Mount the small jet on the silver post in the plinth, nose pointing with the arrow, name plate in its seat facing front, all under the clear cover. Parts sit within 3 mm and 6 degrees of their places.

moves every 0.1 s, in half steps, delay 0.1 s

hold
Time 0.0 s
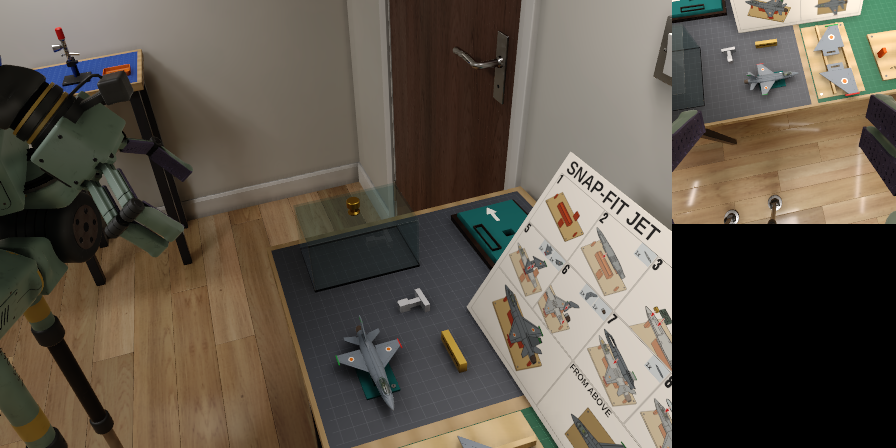C537 R453588383565576503507498400120e377614341

Re513504500
Re528512497
hold
Re512506499
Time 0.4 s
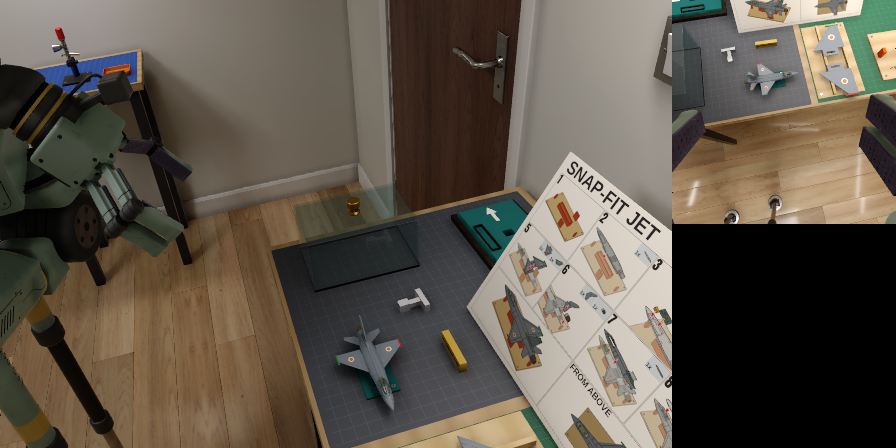C537 R453588383565576503507498400120e380616341

hold
hold
hold
B502498500
B507492500
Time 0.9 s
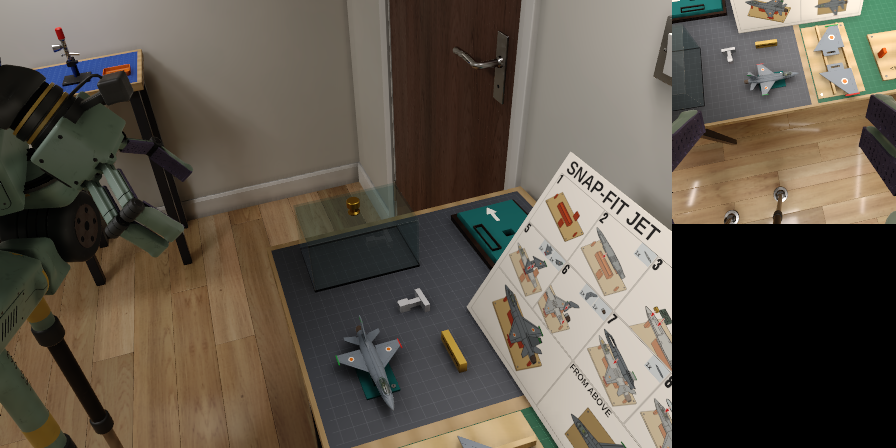C537 R453588383565576503507498400120e382616341

B514482500
B521473500
B526468500
B527467500
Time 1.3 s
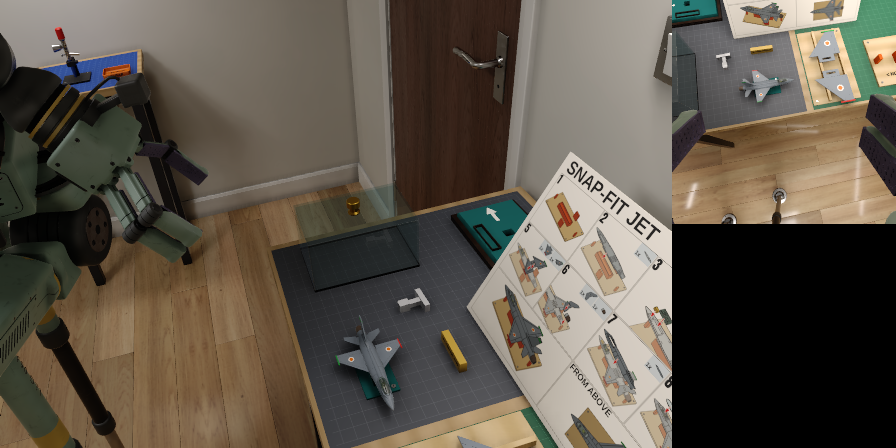C537 R460588378565576503507498400120e389616337

B525469500
B521474500
B515481500
B507491500
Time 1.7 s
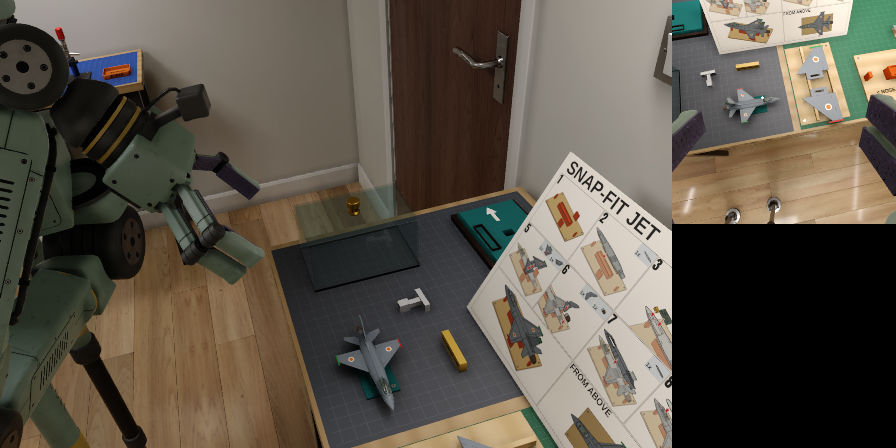C537 R475588370564576503507498400120e404616328

hold
hold
hold
hold
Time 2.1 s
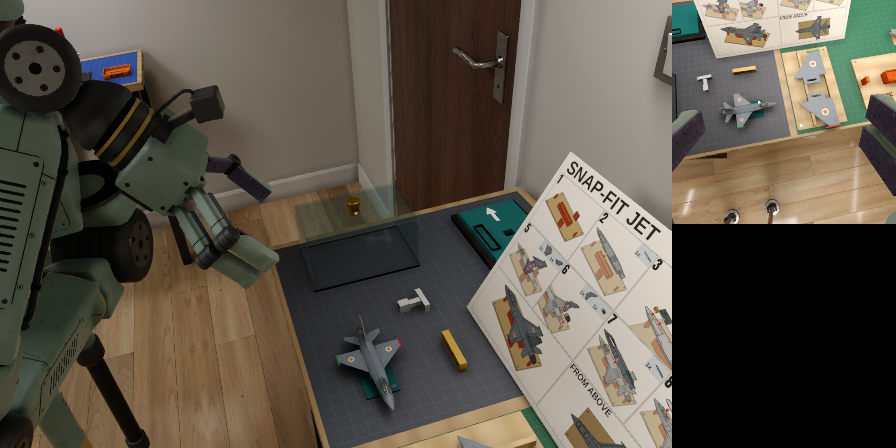C537 R477588368565576503507498400120e407616327

hold
hold
R506518520495498506460e481480502
R514538542491498514460e477458507
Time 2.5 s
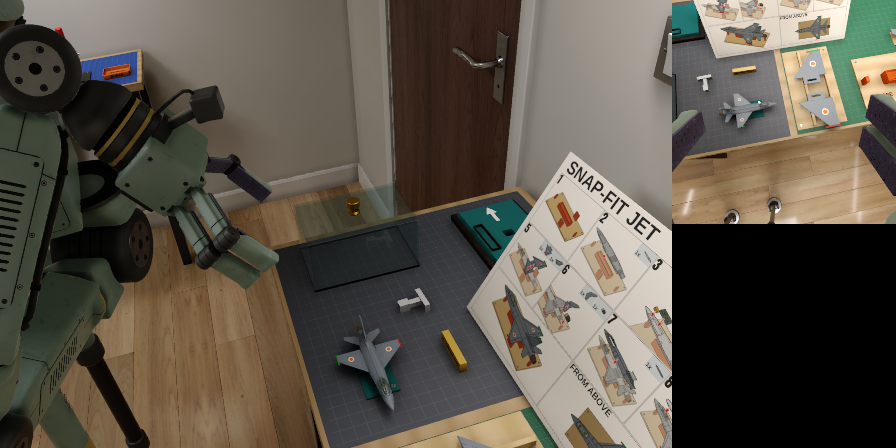C537 R478588369564577503507498400120e407616327

R522554561488498516460e485448508
R531564572488496516460e499444511
R537570577489496515460e501432516
R541574578490498513500e522432519
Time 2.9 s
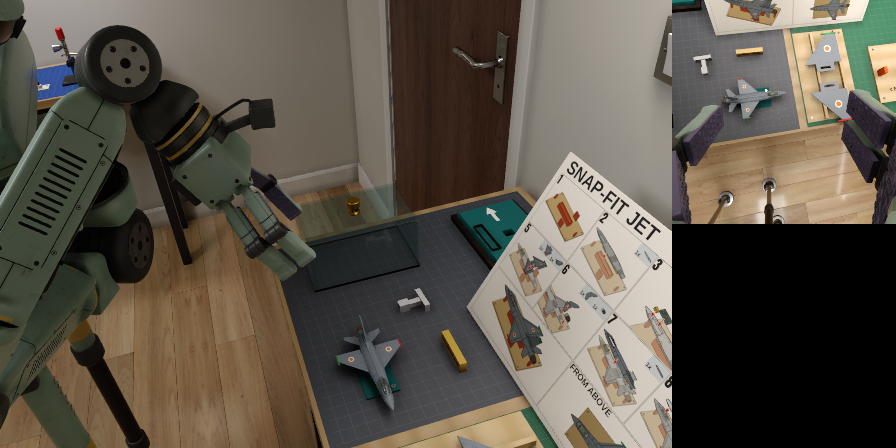C537 R484601382554584497510490401093e404606328

R542572575491498514500e553442518
R548572573492496516500e586454520
R550570572493496519500e607466526
R553570571494496522500e614470535
